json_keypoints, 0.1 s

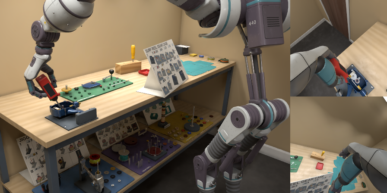R 598 68 567, 0 0 -100, 100 0 0, 119, tips 21 -14 152, 30 130 154, 6 130 155. L 249 873 170, 18 -43 -88, 16 -87 46, 36, tips 22 -29 153, 29 -85 154, 5 -85 154. Base. Camera -923 989 584, 83 -42 -37, -44 -90 3
{"right": {"points": [597.5, 68.3, 686.6, 528.1, 68.4, 566.5, 667.1, 68.1, 566.7], "thumb": [21.3, -13.6, 151.9], "index": [29.9, 129.6, 153.6], "middle": [5.8, 130.3, 154.5]}, "left": {"points": [226.8, 924.6, 275.9, 253.2, 848.6, 182.6, 244.4, 897.3, 157.1], "thumb": [21.7, -28.8, 153.2], "index": [29.3, -84.5, 154.3], "middle": [4.8, -85.3, 153.9]}, "base": [0.0, 0.0, 0.000]}

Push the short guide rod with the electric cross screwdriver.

{"right": {"points": [596.9, 67.5, 686.7, 527.7, 67.7, 566.6, 666.7, 67.5, 566.8], "thumb": [21.2, -13.5, 151.9]}, "left": {"points": [224.3, 923.8, 278.2, 250.3, 854.7, 181.5, 243.9, 890.6, 162.8], "thumb": [24.4, -62.8, 142.2], "index": [29.1, -62.0, 147.3], "middle": [6.1, -72.5, 149.1]}}
